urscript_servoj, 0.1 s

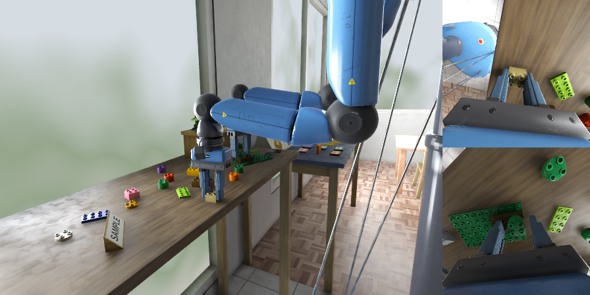R joints -23 17 83 0 -100 37, 508 -35 955, 0 0 -100, 24 97 0, 50. L joints 15 -9 110 0 -101 -90, 366 291 930, 0 0 -100, 97 26 0, 30. Torso joints 828. Base. Camera -88 787 1198, 63 -75 -21, -77 -64 -4
servoj([-0.4004, 0.3048, 1.4469, -0.0009, -1.7465, 0.6422]) # right
rq_move(120) # right
servoj([0.2546, -0.1632, 1.9273, -0.0020, -1.7660, -1.5648]) # left
rq_move(173) # left
set_torso([0.828])
set_base([0.000, 0.000, 0.0000])

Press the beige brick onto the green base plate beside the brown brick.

servoj([-0.4002, 0.3054, 1.4512, -0.0009, -1.7515, 0.6421]) # right
servoj([0.2512, -0.1627, 1.9321, -0.0020, -1.7714, -1.5615]) # left
rq_move(255) # left
